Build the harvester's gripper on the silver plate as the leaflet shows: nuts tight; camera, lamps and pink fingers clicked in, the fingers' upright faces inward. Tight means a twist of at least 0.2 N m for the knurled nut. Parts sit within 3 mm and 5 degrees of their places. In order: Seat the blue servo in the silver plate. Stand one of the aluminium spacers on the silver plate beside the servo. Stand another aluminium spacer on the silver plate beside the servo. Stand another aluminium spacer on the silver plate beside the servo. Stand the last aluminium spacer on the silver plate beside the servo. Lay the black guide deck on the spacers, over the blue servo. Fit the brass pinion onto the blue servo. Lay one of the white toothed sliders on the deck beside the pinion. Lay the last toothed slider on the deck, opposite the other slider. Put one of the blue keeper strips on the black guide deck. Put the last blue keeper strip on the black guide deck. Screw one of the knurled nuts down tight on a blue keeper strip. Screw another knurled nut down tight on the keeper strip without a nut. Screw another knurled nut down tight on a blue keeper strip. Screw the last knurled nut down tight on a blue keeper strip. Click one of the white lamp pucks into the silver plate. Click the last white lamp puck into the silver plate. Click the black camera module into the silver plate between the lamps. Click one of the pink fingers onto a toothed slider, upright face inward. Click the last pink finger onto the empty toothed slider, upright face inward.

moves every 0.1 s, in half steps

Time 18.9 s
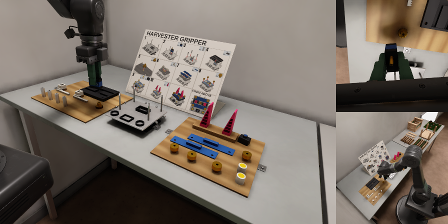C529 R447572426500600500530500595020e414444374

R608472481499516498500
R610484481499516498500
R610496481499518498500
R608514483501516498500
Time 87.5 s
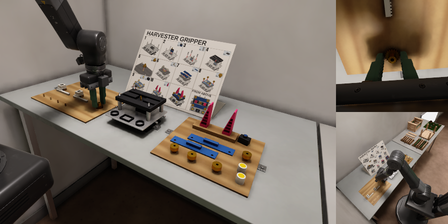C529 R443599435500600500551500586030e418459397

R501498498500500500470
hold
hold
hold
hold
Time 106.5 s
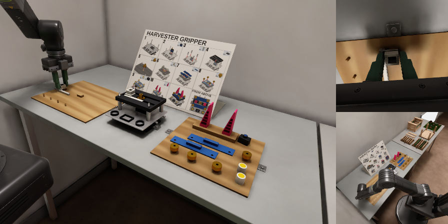C529 R392598470500600500551500586023e388470408

hold
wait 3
R503480497
R508462494
R518458489502512501500
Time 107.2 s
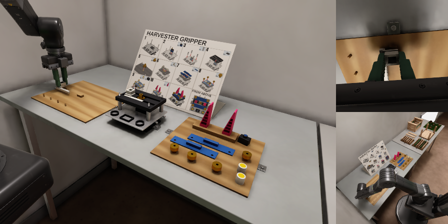C529 R393594470500600500551500586024e388468406

R528464483500524500500
R538468478500534500500
R545470474500540500500
R553470470500546500500
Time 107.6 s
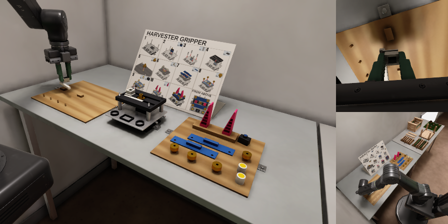C529 R400587466500600501570499572024e393462401

R560470466500552500500
R567470464500558500500
R570472461500562500500
R570476461498564499500
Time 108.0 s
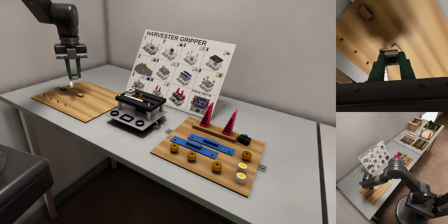C529 R414581458500600500593500537024e400456395

R568476462500564500500
R568478462500562500500
R569478460500562500500
R569480460498564499500
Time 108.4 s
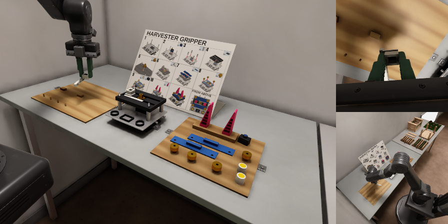C529 R429577450500600500600500490024e408452389

R568482462498564499500
R568484462500562500500
R568484462501562498500
R569484460501562498500
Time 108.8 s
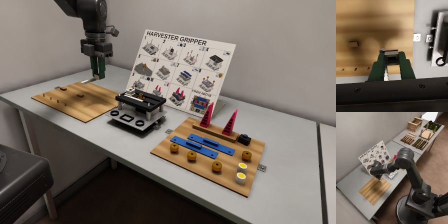C529 R444573442500600500584500445024e415449383

R569486460500562500500
R569486460500564500500
R568488462498564499500
R569490460498562499500
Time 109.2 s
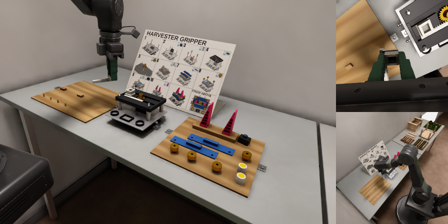C529 R459571434500600500549500413024e421448379

R570492461500562500500
R571492459501564498500
R571494459501562498500
R569496460500560500500
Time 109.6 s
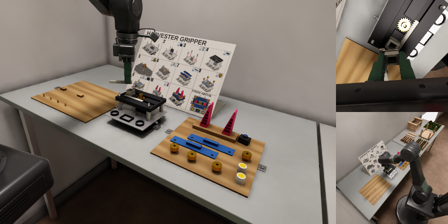C529 R474569426500600500504500400024e429448375

R568500462500558500500
R563504465500554500500
R554508468498546499500
R545510474499540498500
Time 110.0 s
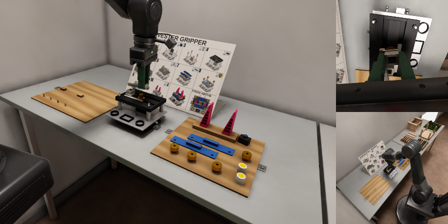C529 R488570418499600500465500406024e436450374

R538514478501532498500
R527524481500520500500
R519528487500510500500
R508518494
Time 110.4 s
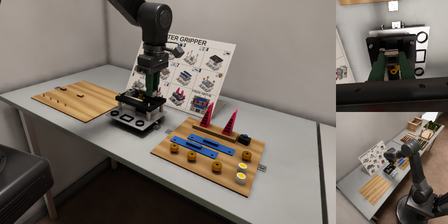C529 R495575415499600500450500414024e442452375

hold
hold
hold
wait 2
R497498497
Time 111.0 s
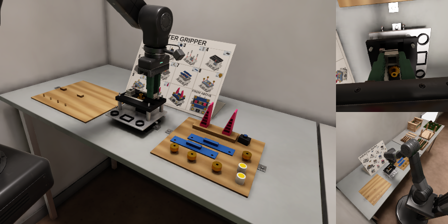C529 R495576415499600500449500414024e442453376

R494498498
hold
hold
hold
R499500498
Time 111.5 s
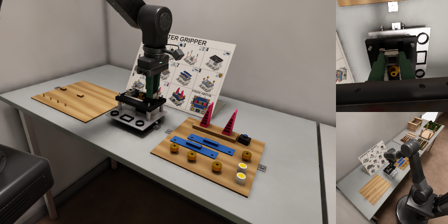C529 R495576415499600500450500414024e442452376

R499502498
R497504497
R496506499
R498508499
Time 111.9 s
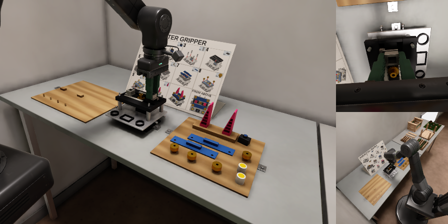C529 R494577415499600500449500414024e442453376

R498510499
R499510498
R499510498
hold
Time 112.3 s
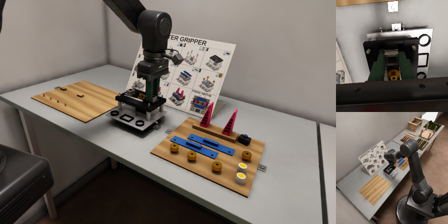C529 R495580415499600500449500414024e443454377

hold
hold
R496500499500502500510
R496500499500502500509
hold
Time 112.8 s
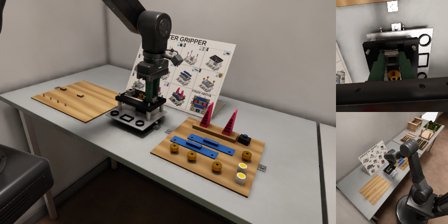C529 R494580415500600500449500414024e443454377

hold
hold
hold
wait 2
R501482496500500500496
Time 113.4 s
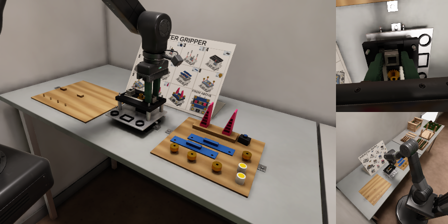C529 R494580415499600500449500414033e443454377

R507466492
R522468475
R540482458
R560500441
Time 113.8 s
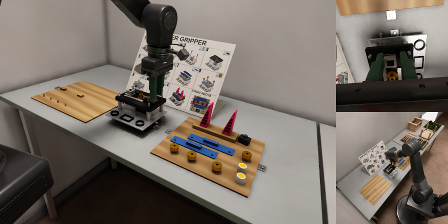C529 R499575410499600500449500414029e444452373

R569514431
R572526428501498498500
R570532427
R567540431
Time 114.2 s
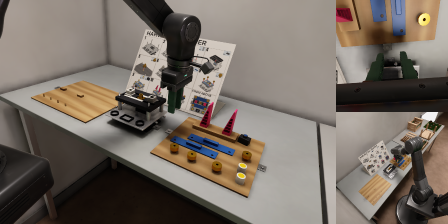C529 R515580395499600501449500414029e455456369

R563544436
R554548445
R543546455
R528542471
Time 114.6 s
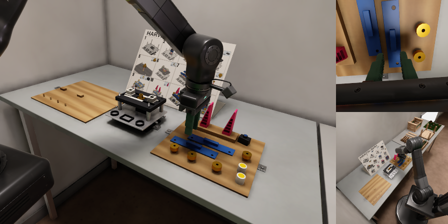C529 R527590383499600501449500414029e467463366

R513536483
R504520493
hold
hold
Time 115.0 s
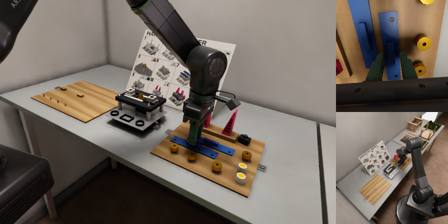C529 R529595381500600500449500414029e471466366

hold
R500506500
R500514500
R498520499
